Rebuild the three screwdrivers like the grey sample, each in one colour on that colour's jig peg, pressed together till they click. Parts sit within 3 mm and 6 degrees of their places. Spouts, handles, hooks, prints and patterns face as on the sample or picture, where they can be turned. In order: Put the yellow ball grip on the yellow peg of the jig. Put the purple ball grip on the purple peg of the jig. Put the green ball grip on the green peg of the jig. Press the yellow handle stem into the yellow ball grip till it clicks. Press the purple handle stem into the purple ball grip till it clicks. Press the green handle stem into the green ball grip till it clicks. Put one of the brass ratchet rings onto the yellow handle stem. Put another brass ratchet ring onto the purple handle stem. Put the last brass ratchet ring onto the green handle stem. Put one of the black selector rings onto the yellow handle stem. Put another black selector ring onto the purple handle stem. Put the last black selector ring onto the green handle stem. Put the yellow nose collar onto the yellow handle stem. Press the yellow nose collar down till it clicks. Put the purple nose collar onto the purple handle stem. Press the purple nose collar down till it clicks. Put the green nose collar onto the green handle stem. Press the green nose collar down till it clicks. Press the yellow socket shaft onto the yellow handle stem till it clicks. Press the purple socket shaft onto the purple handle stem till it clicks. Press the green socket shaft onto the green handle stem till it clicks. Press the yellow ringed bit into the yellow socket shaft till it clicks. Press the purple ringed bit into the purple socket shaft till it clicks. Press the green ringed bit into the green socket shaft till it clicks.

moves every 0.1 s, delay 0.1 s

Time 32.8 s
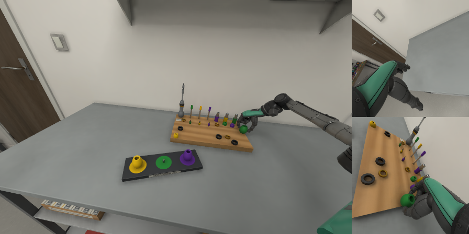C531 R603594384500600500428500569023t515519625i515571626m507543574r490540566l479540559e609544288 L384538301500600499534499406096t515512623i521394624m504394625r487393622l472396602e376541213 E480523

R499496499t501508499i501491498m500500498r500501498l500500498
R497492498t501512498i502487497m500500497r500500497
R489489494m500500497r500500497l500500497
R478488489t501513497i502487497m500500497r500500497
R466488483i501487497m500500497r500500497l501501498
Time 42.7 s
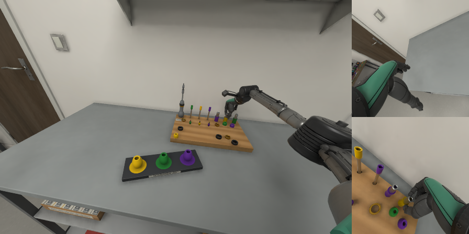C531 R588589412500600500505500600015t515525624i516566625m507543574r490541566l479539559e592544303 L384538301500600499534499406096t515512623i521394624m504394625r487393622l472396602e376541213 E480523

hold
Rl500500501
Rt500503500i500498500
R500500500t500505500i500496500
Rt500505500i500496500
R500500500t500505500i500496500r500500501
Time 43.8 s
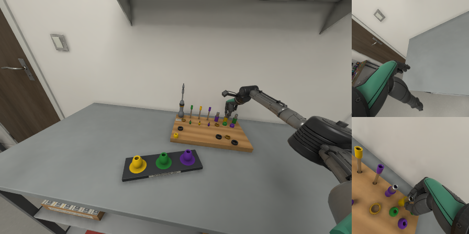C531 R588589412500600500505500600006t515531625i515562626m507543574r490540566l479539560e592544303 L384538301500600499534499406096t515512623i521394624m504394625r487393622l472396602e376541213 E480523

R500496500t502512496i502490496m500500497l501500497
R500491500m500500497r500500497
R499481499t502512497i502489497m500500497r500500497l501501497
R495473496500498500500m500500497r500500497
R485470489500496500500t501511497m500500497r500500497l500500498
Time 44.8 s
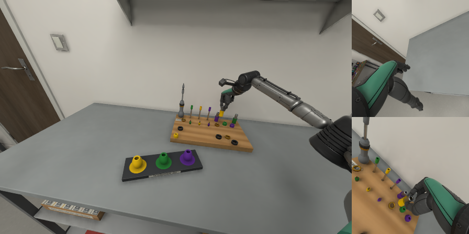C531 R569571398500600501490499599004t515533624i516561626m507544565r491541557l479540553e602541296 L384538301500600499534499406096t515512623i521394624m504394625r487393622l472396602e376541214 E480523

R454493467499488501500t502511497m500501498r499501499l500501499e509496492
R454494467499487500500
R454496467499486500500
R454496467500486501500r500501499l500501499
R455497467500486501500
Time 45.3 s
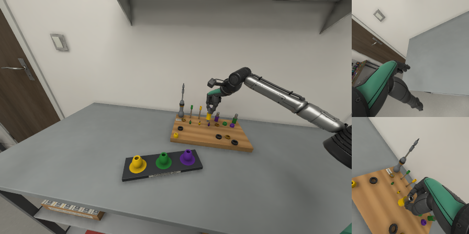C531 R545568381500600502467499594004t515533624i516561626m507545563r490542556l478542551e605540293 L384538301500600499534499406096t515512623i521394624m504394625r487393622l472396602e376541213 E480523

R455498467499485501500
R454498467499485501500
R454499467500485500500e495498505
R455499467500486500500
R455499467500486501500
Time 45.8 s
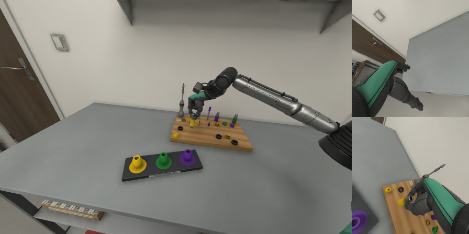C531 R520567363500600502443498582004t515533624i516561626m507545563r490543556l478542551e602540296 L384538301500600499534499406096t515512623i521394624m504394625r487393622l472396602e376541213 E480523

R455500467500486501500
R455501468500487501500
R455501468499487500500
R455502468500488500500e478500515
R455502467500489501500e478499514
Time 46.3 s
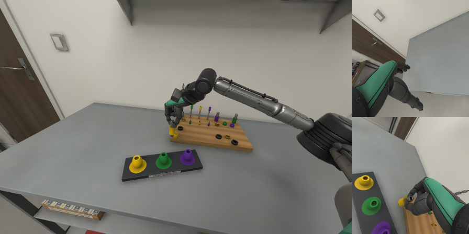C531 R496568346499600501425498566004t515533624i516561626m507545563r490543556l478542551e593541303 L384538301500600499534499406096t515512623i521394624m504394625r487393622l472396602e376541213 E480523

R456503467500489501500
R456504467500490500500
R457505469500492500500
R463506473500494501500
R470508478500496501500
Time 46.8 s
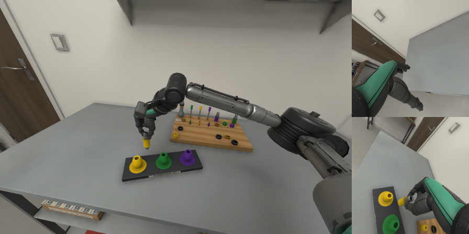C531 R474571330498600501415498553004t515533624i516561626m507545563r490543556l478542551e578542310 L384538301500600499534499406096t515512623i521394624m504394625r487393622l472396602e376541213 E480523

R481508486
R490507492500499500500e493500502
R497504497
hold
hold
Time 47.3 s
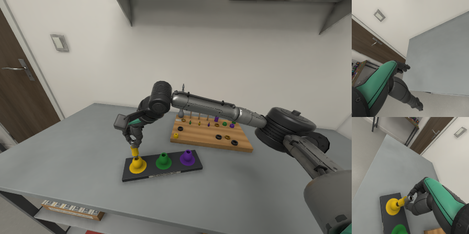C531 R468574326498600501414498551004t516533624i516561626m507545563r490543556l478542551e573543312 L384538301500600499534499406096t515512623i521394624m504394625r487393622l472396602e376541213 E480523

R500500500
hold
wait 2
R501500500
R501502500
R501503500
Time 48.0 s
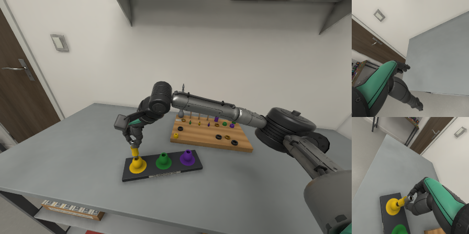C531 R468574326498600501414498551004t516533624i516561626m507545563r490543556l478542551e573543312 L384538301500600499534499406096t515512623i521394624m504394625r487393622l472396602e376541213 E480523

R501504500
R501504500
R500505500
R500505500
R500504499t503511496
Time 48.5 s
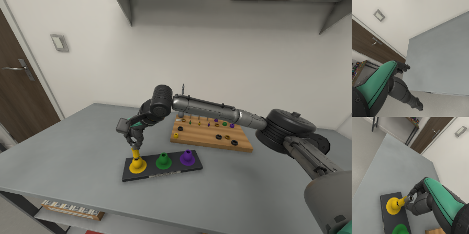C531 R468577326498600501414498551004t516533624i516561626m507545563r490543556l478542551e574545311 L384538301500600499534499406096t515512623i521394624m504394625r487393622l472396602e376541213 E480523

R500504499
R500505500
R500505500
R500505500
hold
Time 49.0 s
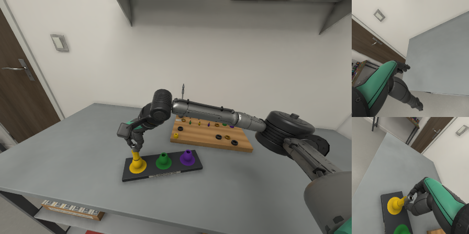C531 R468579326498600501414498551004t517534624i516561626m507545563r490543556l478542551e574545311 L384538301500600499534499406096t515512623i521394624m504394625r487393622l472396602e376541213 E480523

R501501500t500510497
hold
hold
hold
Rt502518494i503481493r500500501l501499501
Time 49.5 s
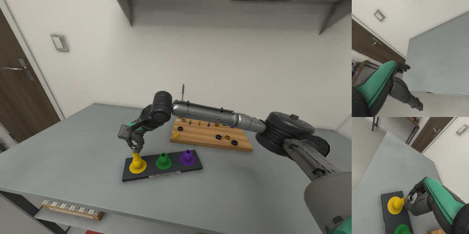C531 R468580326498600501414498551004t517533624i516561626m507545563r490543556l478542551e574546311 L384538301500600499534499406096t515512623i521394624m504394625r487393622l472396602e376541213 E480523

R500500499t503527489i505472487
R500501499t503528489
R500503500t503528488r500501499l500500499
R500503500
R500505500i506472487
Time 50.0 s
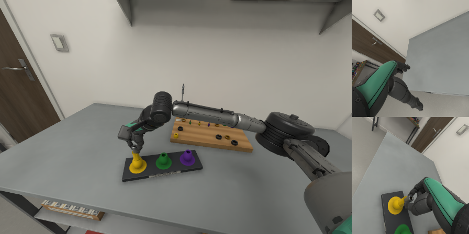C531 R468580326498600501414498551003t517534624i516560625m507545563r490543557l478541552e574546311 L384538301500600499534499406096t515512623i521394624m504394625r487393622l472396602e376541213 E480523

R500506500
R500508500
R500509500
R501510500
R501512501
